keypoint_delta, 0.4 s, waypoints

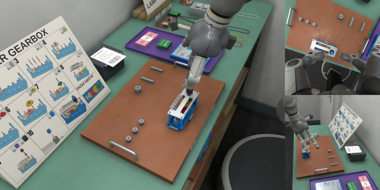R 112 464 556, -26 96 9, 23 -3 97, 45, tips 0 -36 158, 30 122 160, 0 33 160, -30 125 157. Camera 624, -3 70 71, 100 5 0

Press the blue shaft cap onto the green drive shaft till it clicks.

R467491510562507475550510486t500501499i500504496m500500500r500500500
